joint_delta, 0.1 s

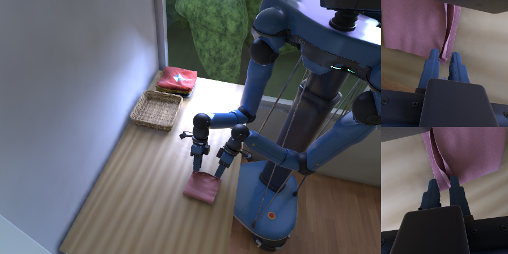R joints 6 -5 125 19 -101 -117, 446 -183 36, 32 29 -90, 82 40 41, 18. L joints -55 7 110 -22 -102 -18, 396 -94 36, 44 2 -90, -82 -40 -41, 19. Torso joints 595. Base. Camera 918 253 1036, -46 -48 -75, -74 67 3

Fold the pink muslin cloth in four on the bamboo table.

R503507516494457507504 L501509512520471500501 B500500500
